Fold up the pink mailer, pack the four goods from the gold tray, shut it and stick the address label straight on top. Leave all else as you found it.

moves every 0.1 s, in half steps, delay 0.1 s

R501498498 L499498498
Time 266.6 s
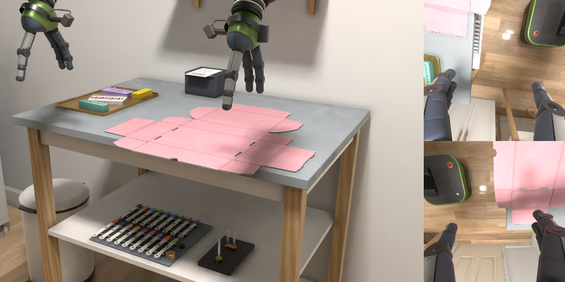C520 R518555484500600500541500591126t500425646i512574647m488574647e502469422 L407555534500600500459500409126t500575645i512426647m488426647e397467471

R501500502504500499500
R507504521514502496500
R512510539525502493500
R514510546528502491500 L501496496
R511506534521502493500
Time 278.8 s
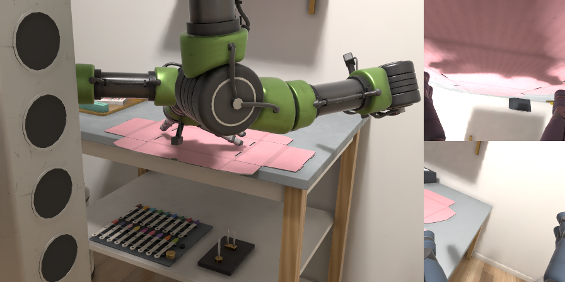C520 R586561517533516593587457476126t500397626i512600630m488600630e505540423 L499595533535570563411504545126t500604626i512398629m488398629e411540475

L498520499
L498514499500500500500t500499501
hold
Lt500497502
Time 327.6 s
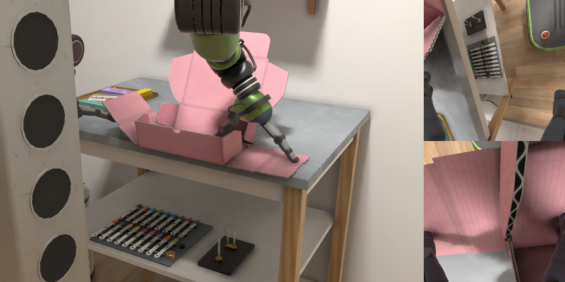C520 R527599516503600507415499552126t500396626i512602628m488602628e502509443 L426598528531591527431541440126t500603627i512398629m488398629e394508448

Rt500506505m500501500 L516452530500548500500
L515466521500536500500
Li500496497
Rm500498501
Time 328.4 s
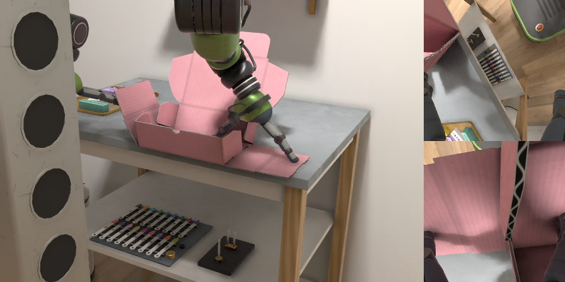C520 R527599516503600507415499552126t500397626i512602628m488603628e502509443 L429590533537591517416541463126t500603627i512396628m488398629e396509452

L505496504500502500500t500495503i500505503m500505503
L522472517501516498500t500487509i500514509m500513508
Rt500506505 L542446533501534496500t500487509i500513508m500513508
L561430541504546495500t500488509i500512508m500512508
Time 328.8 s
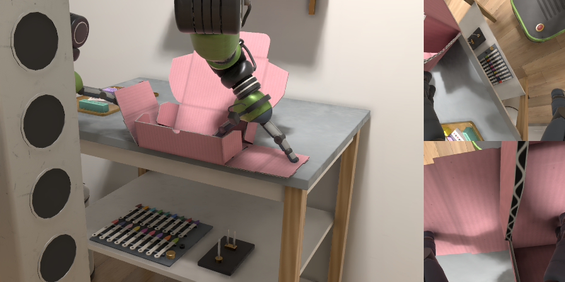C520 R527599516503600507415499552126t500397626i512602629m488601629e502509443 L429589533538591516416541464126t500598631i512402632m488403632e396509452

Ri500490507m500500499 L572432540506550493500t500488508i500510507m500511507
L580440532509550492500t500488508i500511507m500513508
Rm500501499 L586452527511550491500t500487507i500511507m500512508
L588466528512552489500t500488504i500511504m500511505
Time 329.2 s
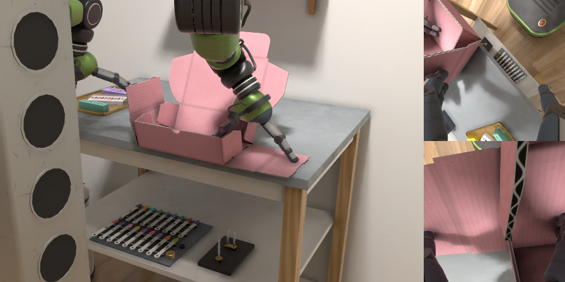C520 R527599516503600507415499552126t500397626i512602629m488601629e502509443 L439578539544590508411544488126t500583641i512419643m488417641e397510459

Rm500502498 L585482529512552487500t500489502i500510502m500511503
L583492530511552484500t500488501i500512500m500512501
Rt500507505 L581500530511550484500t500487500i500510499m500513500
L578506525507548477500t500488500i500510499m500512500
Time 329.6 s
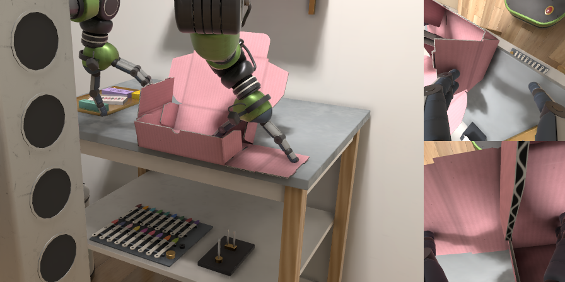C520 R527599516503600507415499552126t500397626i512602629m488602629e502509443 L453574543551586500415550516118t500568645i512435647m488432647e399511465

Rm500502498 L575514520502546471500t500489500i500510500m500511500
L571518514497544466500t500488500i500512500m500512500
Rt500505504 L567522513495540465500t500489500i500505500m500512500
L554528507494530469500t500495500i500505500m500505500
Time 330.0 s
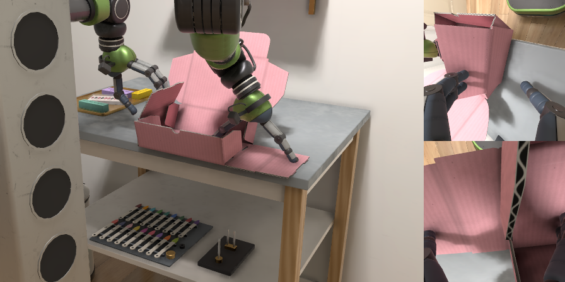C520 R527599516504600507415500552126t500398628i512603628m488602629e502509443 L465575547561578487430561538088t500553646i512450647m488446647e403512472

L541530502495518476500t500497500m500505500
Rt500504503 L525524499t500496500i500505500
L513514498498502493500t500491500i500508500m500507500
Rm500502498 Lt500487499i500511500m500509500
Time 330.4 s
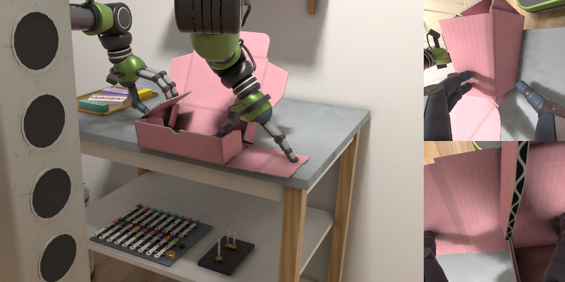C520 R527599516504600507415500552126t500398627i512603628m488602629e502509443 L472579547569568475446572544076t500547646i512454646m488454647e405511478

Lt500502500i500501500m500499500
Ri500490508 Lm500497500
Li500498500
Rt500504503
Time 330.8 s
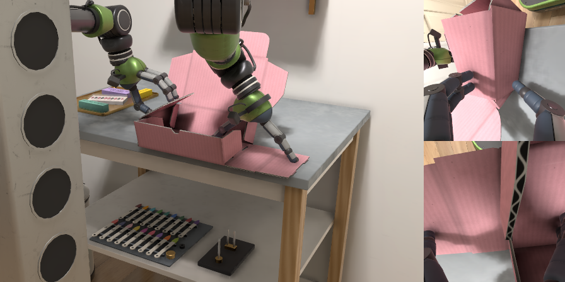C520 R527599516504600507415500552126t500398627i512603628m488602629e502509443 L473580547570566475447573544069t500543646i512456646m488457647e406511478

Li500499501
Rt500503503i500488509
L502506499497500497500
Rt500503503 L503512497495502490500
